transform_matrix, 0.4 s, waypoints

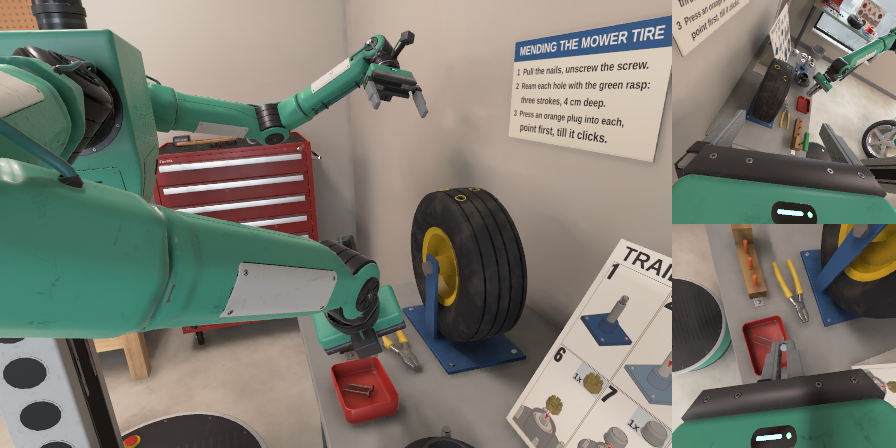R 441 -357 107, 35 45 -82, 94 -21 28, 9. L 678 26 424, -12 -80 -59, -97 -2 23, 110. Base. Camera 254 -846 483, 27 91 -32, 95 -30 -6
right matrix: 0.048 0.936 0.349 0.441 0.866 -0.213 0.453 -0.357 0.498 0.281 -0.820 0.107; gripper: 0.009
left matrix: 0.200 -0.972 -0.120 0.678 -0.597 -0.024 -0.802 0.026 0.777 0.232 -0.585 0.424; gripper: 0.110
base: 0.000 0.000 0.000

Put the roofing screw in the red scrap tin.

right matrix: 0.076 0.928 0.363 0.441 0.860 -0.246 0.447 -0.358 0.504 0.278 -0.817 0.098; gripper: 0.000
left matrix: 0.199 -0.973 -0.119 0.677 -0.596 -0.024 -0.803 0.027 0.778 0.231 -0.585 0.424
